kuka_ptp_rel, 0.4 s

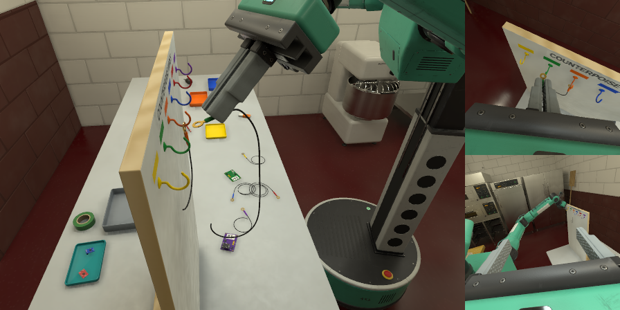R joints 80 29 -12 123 -69 69 16, 349 -80 836, -1 100 -7, 100 1 -1, 110. L joints 116 87 -91 80 65 -76 -156, 556 804 588, 55 44 -71, 57 -82 -7, 3. Torso joints 803. Base. Camera 498 1070 727, 13 -79 -59, -99 -16 -1

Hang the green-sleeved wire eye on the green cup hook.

R: PTP_REL {A1 -0.08, A2 -0.01, A3 -0.05, A4 0.08, A5 -0.06, A6 -0.04, A7 0.00}
L: PTP_REL {A1 1.49, A2 -0.51, A3 -1.92, A4 -0.97, A5 0.19, A6 0.47, A7 -0.19}
L: GRIP(0.4)
